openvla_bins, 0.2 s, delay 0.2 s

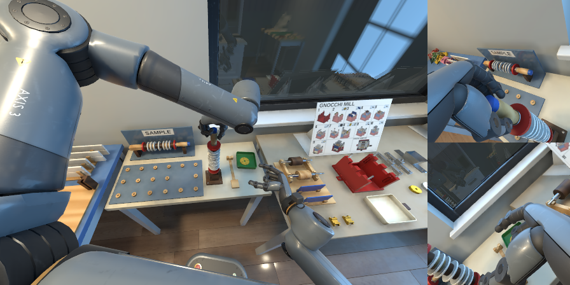R 170 125 549, -77 -17 62, 61 -48 62, 50, tips 16 1 123, 28 91 125, 6 44 74, -13 40 66. L 0 -32 559, 1 67 74, 88 35 -32, 33, tips 17 -22 123, 26 -72 125, 6 -71 124, -13 -40 66. Head 8 47. Camera 715, 0 -68 -73

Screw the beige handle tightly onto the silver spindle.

128 128 128 128 128 128 133 128 128 128 128 128 128 128 128 128 128 128 128 128 128 128 128 128 128 65 128 124 128 128 132 128 128 133 128 128 128 128 128 128
